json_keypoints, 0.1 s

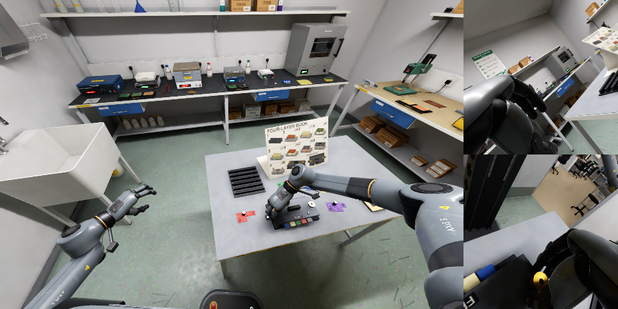R 466 -187 56, 1 1 -100, -56 83 0, 28, tips 17 24 123, 25 69 125, 6 69 124, -13 41 61. L 438 361 172, 58 -27 -77, -70 32 -64, 46, tips 17 -15 123, 26 -78 125, 6 -78 125, -13 -40 67. Base. Head 3 45. Camera 132 4 751, 71 3 -70, 5 -100 0
{"right": {"points": [465.4, -188.1, 175.6, 479.8, -207.3, 55.6, 452.6, -167.6, 55.6], "thumb": [16.8, 24.0, 122.7], "index": [25.5, 68.8, 124.8], "middle": [5.6, 68.5, 124.5], "ring": [-13.3, 41.5, 61.2]}, "left": {"points": [367.8, 393.4, 263.6, 414.9, 371.9, 150.4, 460.9, 350.6, 193.0], "thumb": [16.9, -15.2, 123.4], "index": [26.4, -78.1, 125.1], "middle": [5.6, -77.7, 124.7], "ring": [-13.1, -40.3, 66.7]}, "base": [0.0, 0.0, 0.000], "head": [0.047, 0.779]}

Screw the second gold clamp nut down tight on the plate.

{"right": {"points": [467.1, -187.0, 176.6, 488.5, -199.2, 56.6, 445.5, -175.6, 56.6], "thumb": [16.8, 23.7, 123.7], "index": [25.4, 69.2, 124.8], "middle": [5.6, 69.6, 124.6], "ring": [-13.3, 40.4, 65.7]}, "left": {"points": [367.6, 393.6, 263.6, 414.7, 372.1, 150.3, 460.9, 350.7, 193.1], "thumb": [17.0, -15.3, 123.5], "index": [26.1, -78.3, 125.1], "middle": [5.6, -77.8, 124.7], "ring": [-13.4, -40.8, 66.3]}, "head": [0.045, 0.779]}
